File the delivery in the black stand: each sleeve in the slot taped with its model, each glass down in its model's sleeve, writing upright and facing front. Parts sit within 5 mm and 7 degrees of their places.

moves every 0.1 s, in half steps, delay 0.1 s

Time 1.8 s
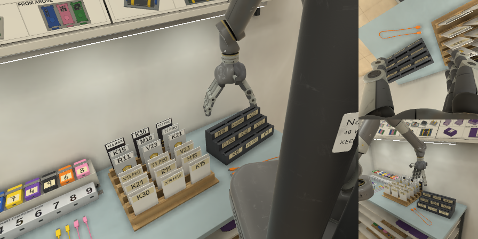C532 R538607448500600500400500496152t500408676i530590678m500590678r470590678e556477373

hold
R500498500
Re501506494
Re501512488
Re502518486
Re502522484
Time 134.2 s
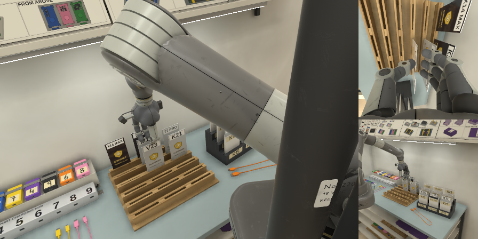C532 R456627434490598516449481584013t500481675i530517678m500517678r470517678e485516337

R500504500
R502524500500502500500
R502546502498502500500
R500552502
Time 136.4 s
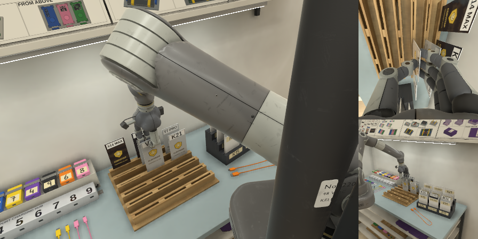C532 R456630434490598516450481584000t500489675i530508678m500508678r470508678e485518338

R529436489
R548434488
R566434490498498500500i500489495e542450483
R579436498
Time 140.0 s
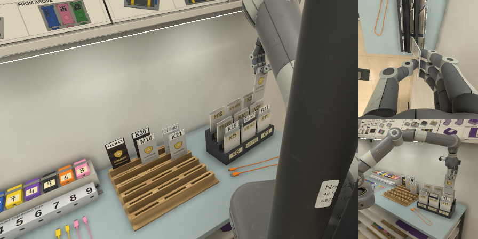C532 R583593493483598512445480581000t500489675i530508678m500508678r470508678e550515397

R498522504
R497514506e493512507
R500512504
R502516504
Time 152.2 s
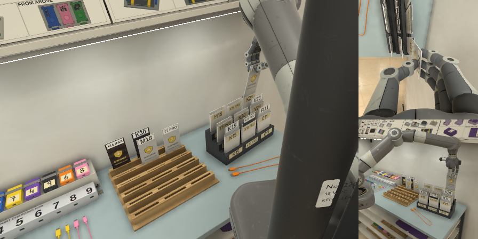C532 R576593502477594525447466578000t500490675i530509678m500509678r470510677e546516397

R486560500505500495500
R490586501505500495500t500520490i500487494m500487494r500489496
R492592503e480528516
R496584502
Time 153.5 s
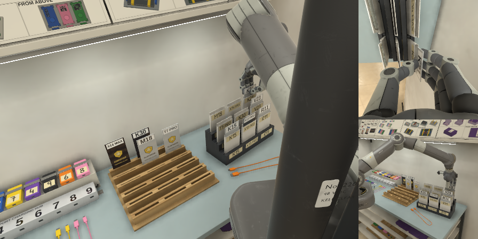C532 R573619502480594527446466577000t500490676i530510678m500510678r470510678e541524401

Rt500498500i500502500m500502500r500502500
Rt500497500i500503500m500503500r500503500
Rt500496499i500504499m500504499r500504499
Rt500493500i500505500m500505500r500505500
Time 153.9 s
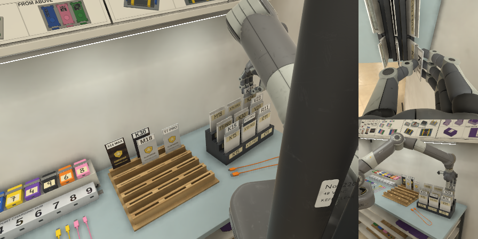C532 R573619502480594528446466577005t500486675i530514678m500514678r470514678e541523401

Ri500504500m500504500
Rr500502500
hold
R500496500
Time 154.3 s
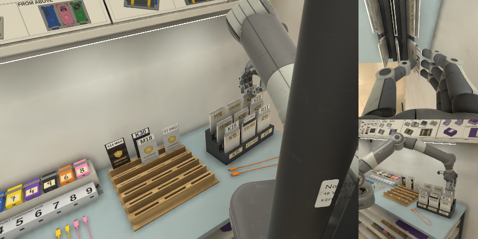C532 R573619502480594528446466577013t500481676i530517678m500517678r470517678e541523401

R500484500
R500466500
R500450498
R498444496
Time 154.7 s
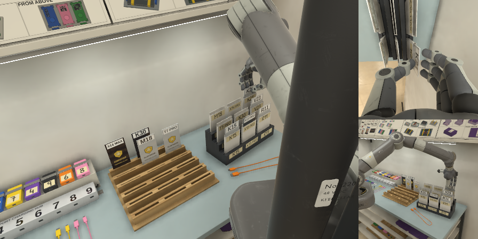C532 R573612502480594528446466577013t500481676i530517678m500517678r470517678e542520399

R485452488e486478482
R471466476498502500500
R454482464
R443492457
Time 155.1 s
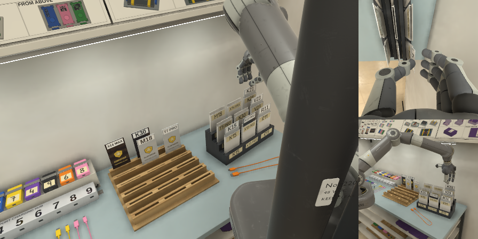C532 R565605496480594528447466577013t500481676i530517678m500517678r470517678e537514393

R431502451498502500500
R419510452e446478451
R409516453498502498500e442484451
R407518452496502498500e444486451
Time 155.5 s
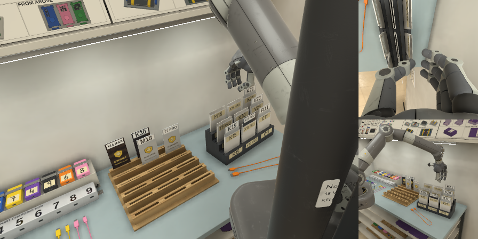C532 R546607485481594527448467579013t500481676i530517678m500517678r470517678e525508382

R405520454496502498500e445492455
R404522460496502498500e447500457
R402524464494502497500e446506461
R401524466494502497500e448510465
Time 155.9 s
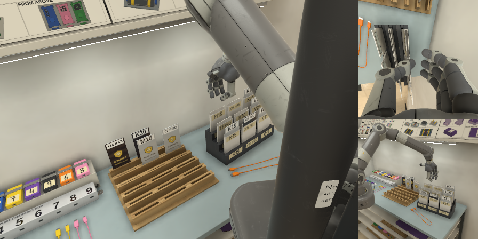C532 R525612476484596525449470580013t500481676i530517678m500517678r470517678e513508372

R401526468494500497500e448516465
R401528468494500497500
R399526470494502497500
R401528472494502497500
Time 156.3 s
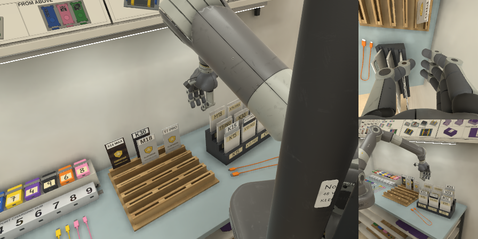C532 R503618469486597521449475582013t500481676i530517678m500517678r470517678e502512365

R402528474496502498500e451534474
R408528477497502496500e451538476
R414526477494502497500e460534483
R426524481494500497500e467532488
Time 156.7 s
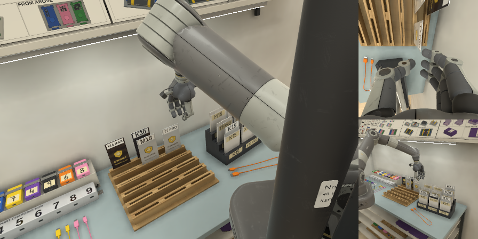C532 R483624464490598517450480584013t500481676i530517678m500517678r470517678e492519360

R441520485e475528489
R453514488498500500500e483520492
R474508495
hold
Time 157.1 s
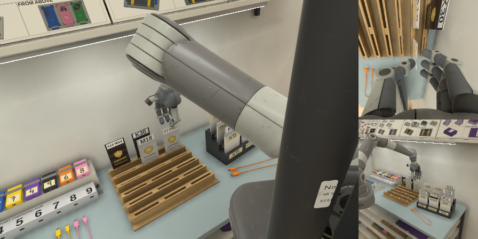C532 R474627462491598516449481584013t500481676i530517678m500517678r470517678e487524359

hold
hold
R500524498
R500548498
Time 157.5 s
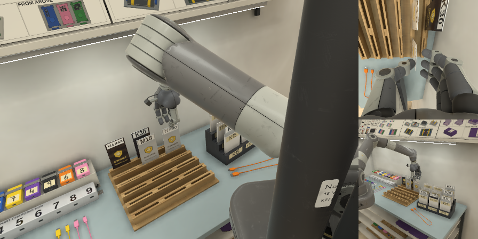C532 R474631462490598516449481584013t500480676i530517678m500517678r470517678e487525359

R502554500
R502542500500502500500
R502522500
R500506500
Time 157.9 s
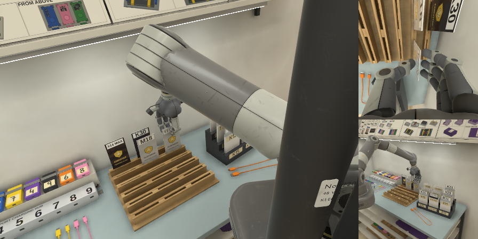C532 R474638462491598516450481585013t500480676i530517678m500517678r470517678e486529361

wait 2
Rt500505500i500495500m500494500r500495500
hold
Rt500505500i500494500m500494500r500495500
Rt500505500i500494500m500494500r500495500
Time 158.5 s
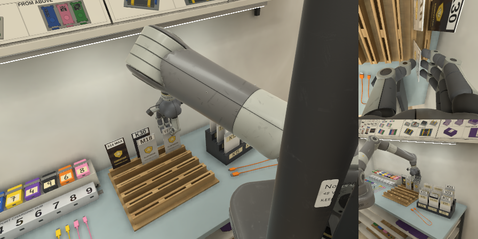C532 R474638462490598516450481585005t500484676i530513678m500512678r470513678e486529361

Rt500505500i500494500m500495500r500495500
Rt500505500r500495500
R500490500t500504498i500498498m500497498r500498499
R500476500t500513493i500494496m500493496r500495497
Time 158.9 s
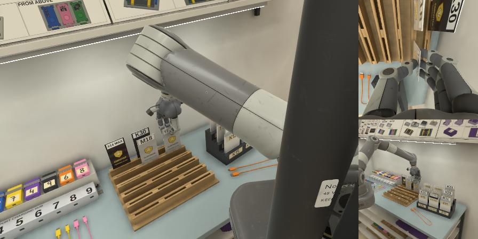C532 R474638462490598516450481585000t500487677i530509679m500509679r470509679e486529361

R500458500t500520489i500490495m500489495r500491495
R500446498t500521489i500489495m500488495r500489495e506480487
R511440491i500488495e509470479
R527440477502498502500e520450468
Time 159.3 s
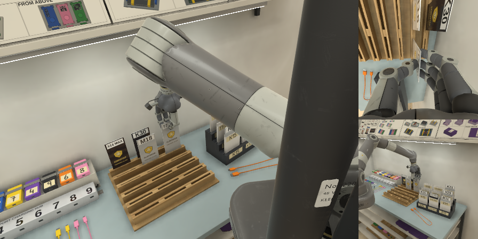C532 R475628462490598516450481585000t500489675i530508677m500508678r470509678e488523358

R547438463503498504500e531434459
R564436455503498504500i500489496m500488495e540426454
R570434456502496504500e549426458
R573430465e555432464
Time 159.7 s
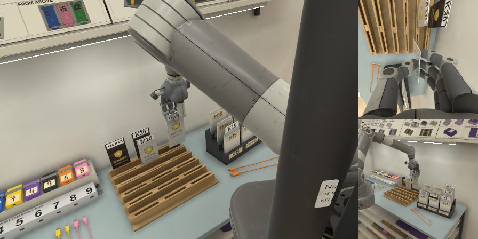C532 R488612452486597519449476583000t500489675i530508678m500508678r470509678e497507348

R576428475498498502500e556442473
R576426485496496502500e556450485
R577426499494496499500e553462498
R581430512494498497500e547472514
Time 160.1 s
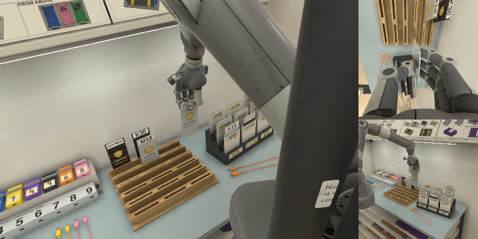C532 R502598448484597518448476582000t500489675i530508678m500508678r470509678e510495344

R585442527492498497500e541484531
R588458539492496499500e532498550
R589478549492496499500
R582496552494498497500
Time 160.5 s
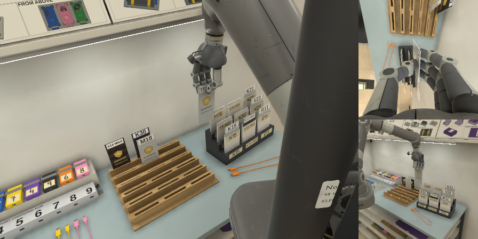C532 R524586456484598512445481581000t500489675i530508678m500508678r470509678e518494354

R568508551494498497500
R551514543496498500500
R533514530498498500500
R515506512
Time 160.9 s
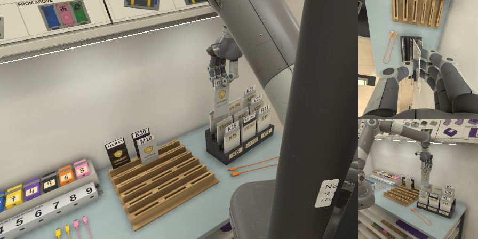C532 R536589465485599508444485581000t500489675i530508678m500508678r470509678e521498367

hold
hold
hold
R505510493500502500500
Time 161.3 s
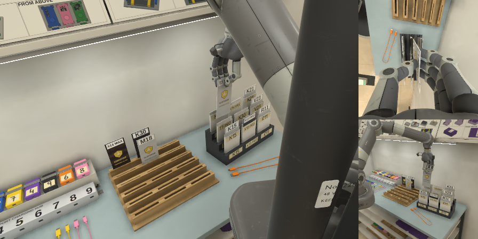C532 R536589466485599508443485581000t500489675i530508678m500508678r470509678e521498367

R508520485500504500500e491500493
R505526489
R500528496
R498522504
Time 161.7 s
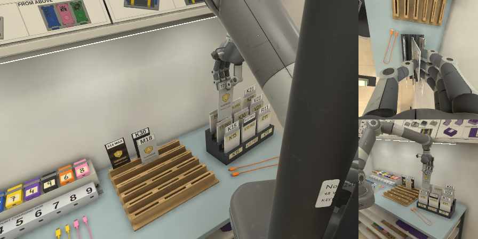C532 R537593463485599509445485582000t500489675i530508678m500508678r470509678e520499367

R497514506
R499512506
R502516502
R498532496504500497500
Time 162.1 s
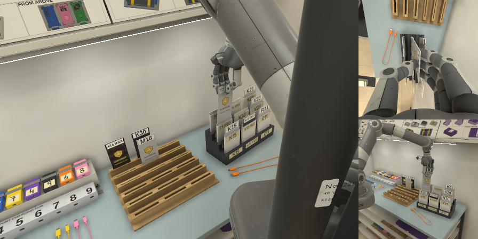C532 R537597465486599509445485582000t500489675i530508678m500508678r470509678e519501368

R491552491507500493500
R487574488505500493500e464524500
R491590491505500493500e462534512
R496592498e474534519
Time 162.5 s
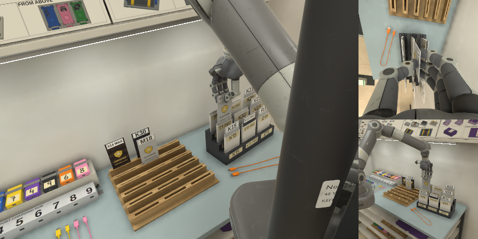C532 R535611463490599512444485581000t500489675i530508678m500508678r470509678e512505369

R500580498e485530526
R502558498e491522521
R500536498
R500516498
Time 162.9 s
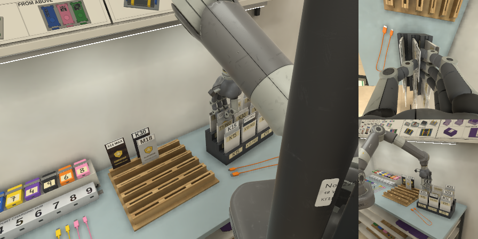C532 R535627463491599513444485581000t500489675i530508678m500508678r470509678e510511373

hold
R500500500
hold
Rt500515492i500492496m500491496r500492496
Rt500505498i500497499m500497499r500497499
Rt500499500i500501500m500501500r500501500
Rt500498500i500502500m500502500r500502500
Rt500497500i500503500m500503500r500503500
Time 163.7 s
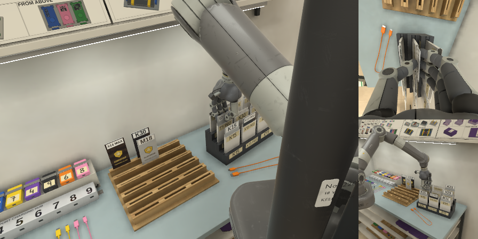C532 R535628462491599513444484581000t500486676i530510678m500510678r470510678e510511373

Rt500496500i500504500m500504500r500504500
Rt500494500i500507500m500507500r500506500
Rt500496500
hold
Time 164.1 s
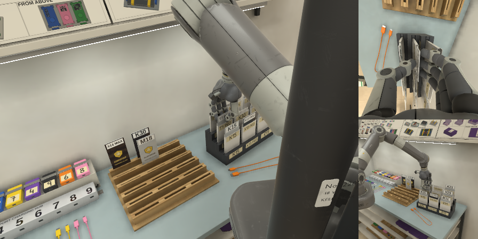C532 R535628462491599513444484581012t500481676i530516678m500516678r470516678e510511373

hold
R500496500
R500484500
R500468500
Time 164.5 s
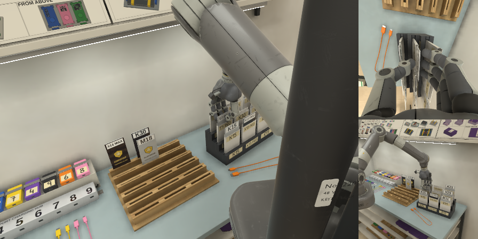C532 R535625462491599513444484581013t500481676i530517678m500517678r470517678e510510373

R500452500
R498442500
R483450494e497484473
R461464489
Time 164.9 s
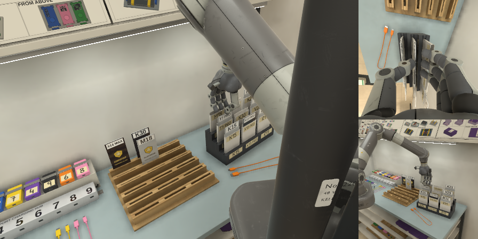C532 R532614462491599513444484581013t500481676i530517678m500517678r470517678e511505368

R439480485500502500500
R426490483
R414500479502502502500e464506463
R406508478502502502500
